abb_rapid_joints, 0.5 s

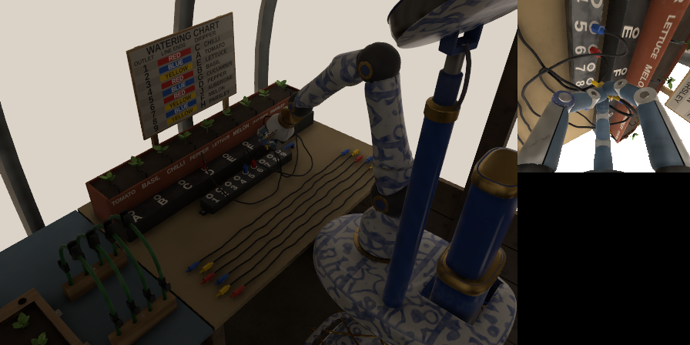R joints 4 11 -4 126 6 8 9, 550 -67 156, 58 -8 -81, 75 -36 56, 0, tips 0 -3 142, 11 1 145, -10 4 146. Torso joints 489. Base. Camera -322 887 1037, 55 -57 -62, -73 -68 -1
MoveAbsJ [4.2,11.3,-3.9,125.7,5.7,7.6,9.3], vmax, fine, tool0;
g_MoveTo 0.4;
Set_thumb [0.0,-2.9,142.4];
Set_index [11.1,0.5,144.6];
Set_middle [-9.8,3.7,145.9];
Set_torso [488.6];
Set_base [0.0,0.0,0.0];

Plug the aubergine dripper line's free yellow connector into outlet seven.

MoveAbsJ [35.8,26.2,23.4,127.4,-12.8,-15.1,-5.3], vmax, fine, tool0;
g_MoveTo 2.4;
Set_thumb [0.0,4.9,137.4];
Set_index [-8.9,-5.3,132.8];
Set_middle [10.6,-6.1,132.5];
Set_base [-0.1,0.0,0.0];
